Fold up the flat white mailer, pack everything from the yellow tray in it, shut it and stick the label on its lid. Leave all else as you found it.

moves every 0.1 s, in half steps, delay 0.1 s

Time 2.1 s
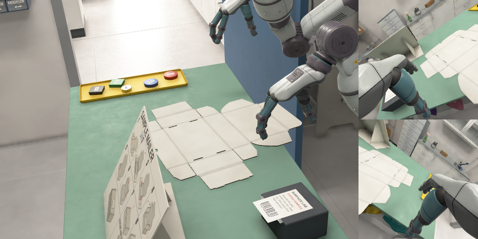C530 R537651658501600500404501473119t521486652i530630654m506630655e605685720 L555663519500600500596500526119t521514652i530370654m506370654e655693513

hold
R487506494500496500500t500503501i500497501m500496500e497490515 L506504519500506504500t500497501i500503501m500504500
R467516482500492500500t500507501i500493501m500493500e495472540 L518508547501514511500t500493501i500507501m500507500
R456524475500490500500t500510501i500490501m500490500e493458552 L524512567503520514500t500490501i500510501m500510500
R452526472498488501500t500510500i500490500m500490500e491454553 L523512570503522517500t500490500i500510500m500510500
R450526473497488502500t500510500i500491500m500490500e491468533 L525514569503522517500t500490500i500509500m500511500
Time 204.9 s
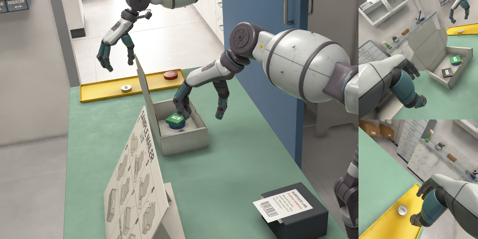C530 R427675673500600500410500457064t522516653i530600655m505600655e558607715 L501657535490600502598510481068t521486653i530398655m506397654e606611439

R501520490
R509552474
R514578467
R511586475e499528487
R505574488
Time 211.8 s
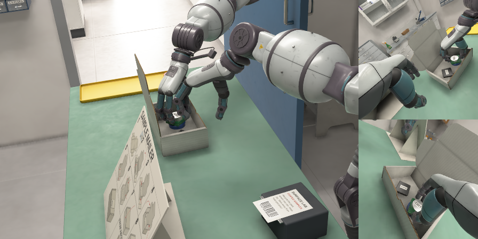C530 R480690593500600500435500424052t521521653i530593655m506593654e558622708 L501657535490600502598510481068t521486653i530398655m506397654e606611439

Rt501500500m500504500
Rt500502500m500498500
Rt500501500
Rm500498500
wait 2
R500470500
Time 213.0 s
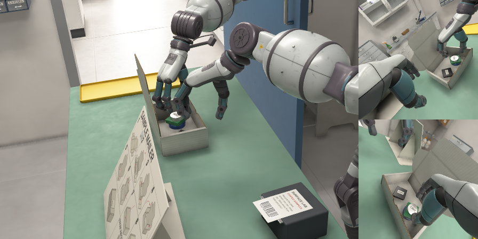C530 R480677594500600500435500424055t521521653i530596655m506596654e559616712 L501657535490600502598510481068t521486653i530398655m506397654e606611439

R495476597500492500500t500491500i500508500m500508500
R490484600499490498500i500505500e535444554
R485492598499490498500
R481498596500490500500i500501500m500501500
R478500595502490499500
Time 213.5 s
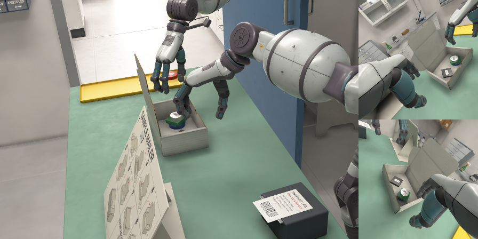C530 R478672620500600500441500419073t521511653i530605654m506605654e568602726 L501657535490600502598510481068t521486653i530398655m506397654e606611439

R477500598501490497500
R477502598499490498500
R480500590500490500500
R488500555
R495500519
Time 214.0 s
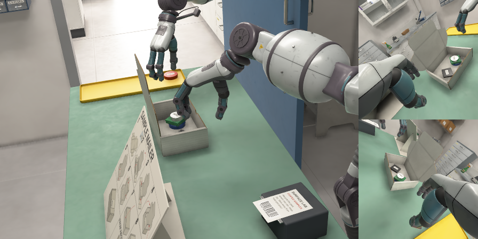C530 R472672645500600500449500414074t521511653i530605655m506605654e574596731 L501657535490600502598510481068t521486653i530398655m506397654e606611439

hold
hold
hold
hold
R501500502
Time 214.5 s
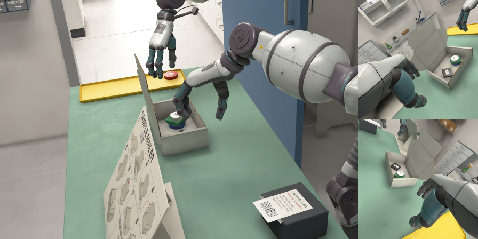C530 R472672645500600500449500414074t521511653i530605655m506605654e574596731 L501657535490600502598510481068t521486653i530398655m506397654e606611439

hold
hold
hold
B500502499
B501508496
B502516491
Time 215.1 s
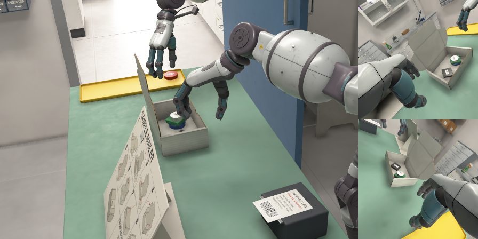C530 R472672646500600500449500414074t521511653i530605655m506605654e575596730 L501657535490600502598510481068t521486653i530398655m506397654e605611438

B503524487
B503529485
B503530485
B503528486
B503524488
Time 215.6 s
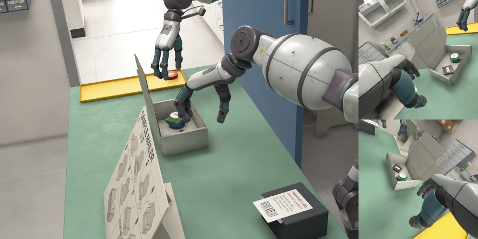C530 R479672640500600500445500417074t521511653i530605655m506605654e586596720 L502657529490600503597510476068t521486653i530398655m506398654e601611427

B502517490
B501508495
hold
hold
hold
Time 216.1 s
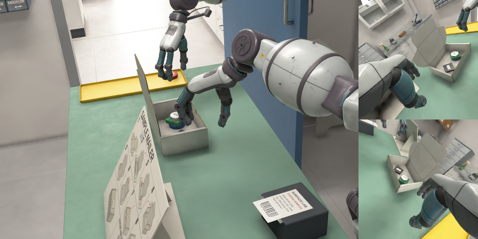C530 R481672639500600500443500418074t521511653i530605655m506605654e589596717 L502657526491600503596510474068t521486653i530398655m506398654e599611423

hold
hold
hold
hold
R501500502
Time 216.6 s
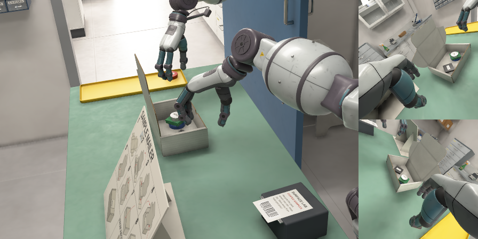C530 R481672639500600500443500418074t521511653i530605655m506605654e589596717 L502657526491600503596510474068t521486653i530398655m506397654e599611423

hold
hold
R493502525500498500500t500497500i500503500m500503500
R484504564500496500500
R476506592500496500500
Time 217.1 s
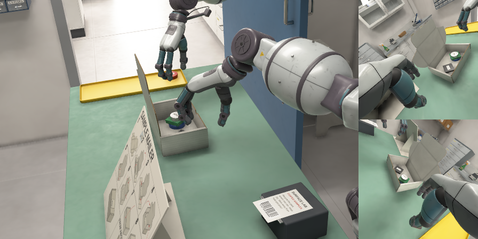C530 R480672643500600500444500417077t521509653i530607655m506607654e590595717 L502657527491600503596510474068t521486653i530398655m506397654e599611423

R476508599500496500500i500501500m500501500
R477508598500496500500
R476506596500496500500
R476508596502496499500
R476506596502494499500
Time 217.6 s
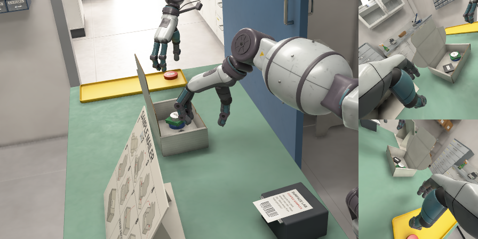C530 R474674669500600500447499415080t521508653i530608655m506608654e591596717 L502657527491600503596510474068t521486653i530398655m506397654e599611423

R476506596e482510489
R475506597500496500500e478512485
R483504572
R493504529
hold
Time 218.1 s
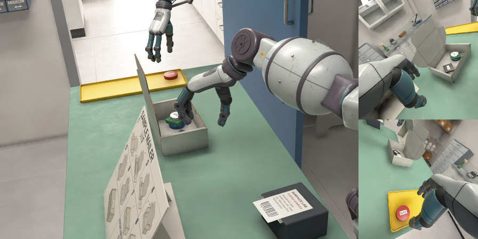C530 R469675692500600499450499413080t521508653i530608655m506608654e587599715 L502657527491600503596510474068t521486653i530398655m506397654e599611423

hold
R500500500
hold
R503508498t500502500i500498500m500498500
R516538488500508500500i500499500m500499500
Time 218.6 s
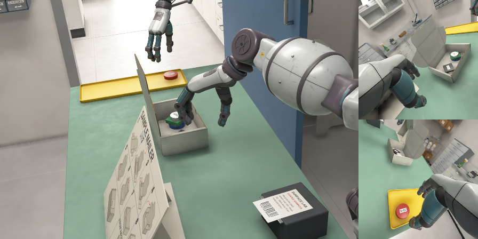C530 R469675692500600500450500413080t521508653i530608655m506608654e587599715 L502657527491600503596510474068t521486653i530398655m506397654e599611423

R527568482500514500500t500505500i500496500m500498500
R525584483500512500500t500502500i500498500m500498500
R516582488500506500500t500503500i500498500
R508564493t500499500i500501500
R502538499t500499500i500501500
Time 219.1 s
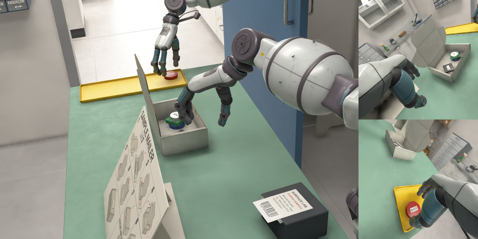C530 R474694688501600500443500417073t521512653i530605655m506605654e590604715 L502657527491600503596510474068t521486653i530398655m506397654e599611423

R500516500t500499500i500501500
R500504500i500499500
hold
Rt500502500i500498500m500498500
Rt500505500i500495500m500495500
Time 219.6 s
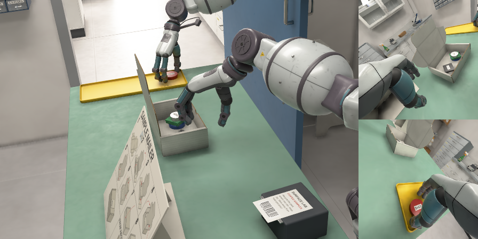C530 R474697688500600500444500417073t521511653i530604655m506605654e590605714 L502657527491600503596510474068t521486653i530398655m506397654e599611423

R501504502t500509500i500492500m500491500
Rt500512500i500490500m500489500
Rt500511500i500489500m500489500
Rt500511500i500489500m500489500
Rt500505500i500495500m500499500
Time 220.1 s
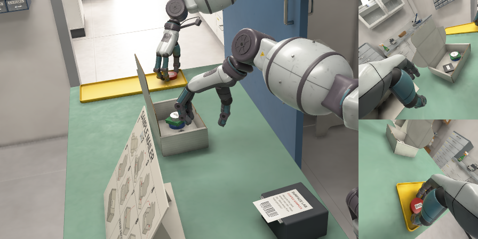C530 R474696688500600500444501417051t521519654i530591655m506591655e590605715 L502657527491600503596510474068t521486653i530398655m506397654e599611423

Rt501502500i500500499
Rt501505499i500498499m500500499
Rt501509498i500495499m500497499
hold
R500504500t500510499i500494499m500496499
R501504502
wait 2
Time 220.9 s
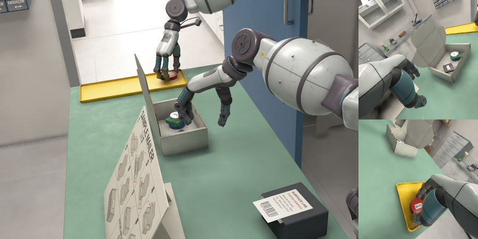C530 R474697689500600500444500417050t521521653i530591654m505591654e590605715 L502657527491600503596510474068t521486653i530398655m506397654e599611423

hold
R500482500
R501458497
R498432476e509458516
R502420451
R503420432
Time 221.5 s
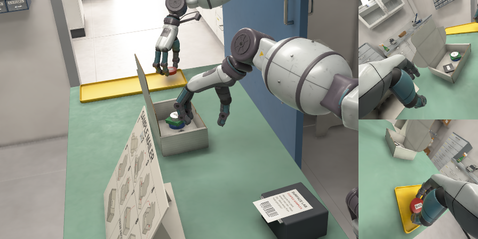C530 R474686685500600500443500418050t521521653i530591654m505591654e592597718 L502657527491600503596510474068t521486653i530398655m506397654e599612423

R501430421
R501452412500498500500
R501470405500496500500
R502486398497496499500
R504494394497496499500
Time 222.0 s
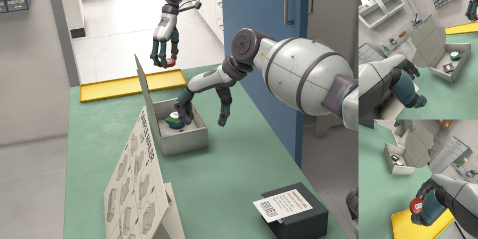C530 R474672662500600501445501417050t521521653i530591654m505591654e590596717 L502657527491600503596510474068t521486653i530398655m506397654e599612423

R506498393
R507498395498498501500e476518482
R512502395498496501500e472518479
R513500396
R514502395
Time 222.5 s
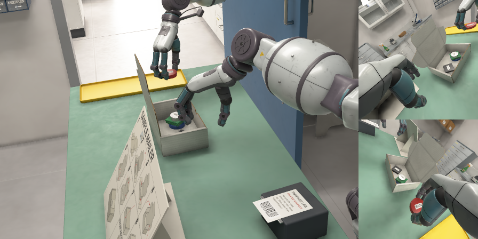C530 R477672633500600500447500415050t521521653i530591654m505591654e583602711 L502657527491600503596510474068t521486653i530398655m506397654e599612423

R515498397
R517500396
R516500394500498500500
R516500394
R515500397e462526457
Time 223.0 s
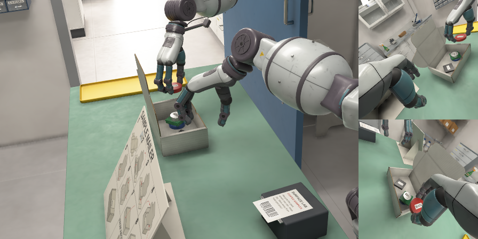C530 R481672604500600500448500415050t521521653i530591654m505591654e574611702 L502657527491600503596510474068t521486653i530398655m506398654e599612423

R515502397
R515504397
R517512396
R515512404
R508508440
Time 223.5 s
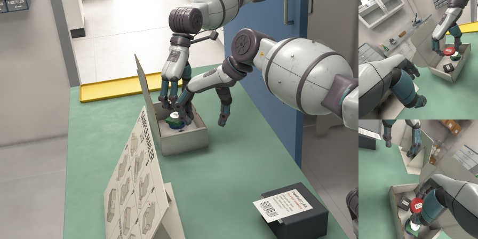C530 R485674576500600500448500414050t521521653i530591654m505591654e564619688 L502657527491600503596510474068t521486653i530398655m506397654e599611423

R503502480
hold
hold
hold
hold
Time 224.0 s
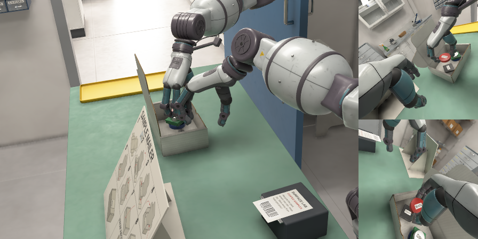C530 R486674571500600500448500415050t521521653i530591654m505591654e563620687 L502657527491600503596510474068t521486653i530398655m506397654e599611423

R499502498
R499502498
hold
hold
R502528499
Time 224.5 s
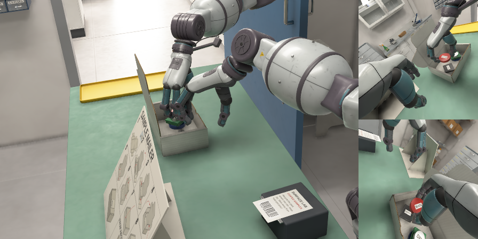C530 R485674571500600500448500414050t521521653i530591654m505591654e563621686 L502657527491600503596510474068t521486653i530398655m506397654e599611423

R501560497
R501576497
R499566498e505520493
R500554500e504514495
R500540500t500507500i500495500
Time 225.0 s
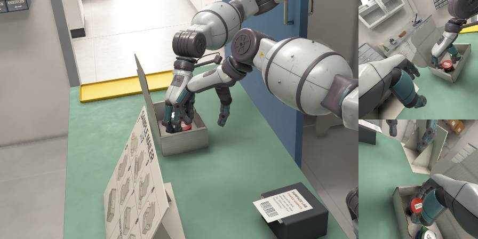C530 R486691571500600500448500414050t521521653i530591654m505591654e564626684 L502657527491600503596510474068t521486653i530398655m506397654e599611423

R500522500t500502500i500498500m500499500
Rt500500499i500501500m500501500
Rt500499500
Ri500501500m500501500
Rt500499500i500501500m500501500
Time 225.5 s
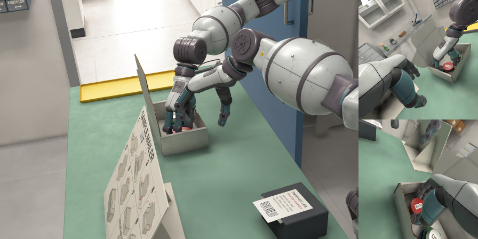C530 R485694571500600500448500414054t521518653i530592654m505592654e565627684 L502657527491600503596510474068t521486653i530398655m506397654e599611423

Rt500497500i500503500m500503500
Rt500494500i500508500m500508500
Ri500509500m500509500
Rt501498500
hold
hold
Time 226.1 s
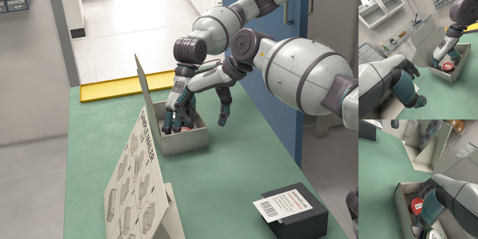C530 R486694571500600500448500414068t521513653i530602654m505602654e565627684 L502657527491600503596510474068t521486653i530398655m506397654e599611423

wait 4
R500472500
R500442500
R500422500
R501422506500498500500 L500500500500502500500
R500430537500496500500 L498500505496512505500
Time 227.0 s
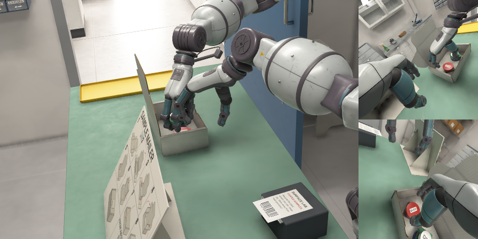C530 R486679571499600500449499414068t521513653i530602654m505602654e564622686 L502657527491600503596510473068t521486653i530398655m506398654e599611423

R498442570500496500500 L494496510493522511500
R496454590499494503500 L494496513491526512500
R491460594498490508500 L494496513491528512500
R485468596496488514500e543450560 L493496511493528511500
R481472596494488515500 L493496508494528513500
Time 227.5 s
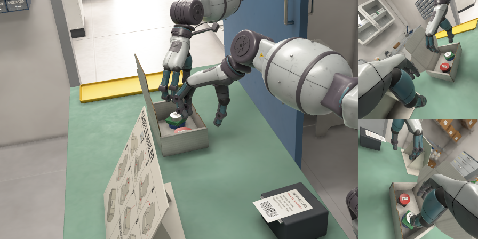C530 R483666593493600498455495411068t521513653i530602654m505602654e573610702 L500656530480598498585516450068t521486653i530398655m506397654e599609422

R481474596495486516500 L493496508494528513500
R482476598494486517500 L493496511493528511500
R480478599494486517500 L494496513491528512500e494478497
R480478599494486517500 L494496513493526511500e495478496
R481478596495486516500 L497500506497516506500e499486498
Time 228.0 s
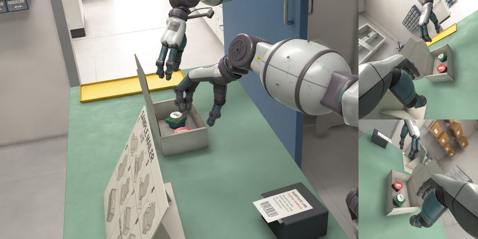C530 R478659619477597490469483406068t522513653i530602654m505602654e586599714 L498655532468595497567520429068t521486653i530398655m506397654e598605421

R480480590495488516500
R488486555497492511500
hold
R499502498
hold
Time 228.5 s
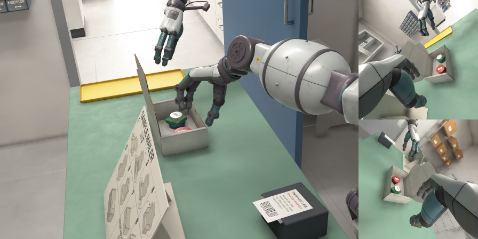C530 R475656632470594486477479405068t521513653i530602654m505602654e591595718 L497655533467594498565521427068t521486653i530398655m506397654e598604421

R497500499500498500500 L497498499498502501500
R487492498499486503500 L487492498498514504500
R476486498499472507500 L476486495498528505500
R466484496500466509500 L469484490499534507500
R465488495499466507500 L465484487499534507500
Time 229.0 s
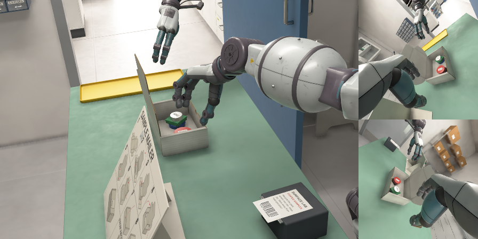C530 R470654631468593481494478403068t522513653i530602654m505602654e586601713 L493652532463593502551522417068t521486653i530398655m506397654e597597420

R466484492498466508500 L466484489498534508500
R467484494498466508500 L467482491498534508500
R468482495499466507500e444520454 L467484491499534507500
R467484494500466509500e442512450 L467484491499534507500e486510515
R466486492500466509500 L467486491498534508500e484522521
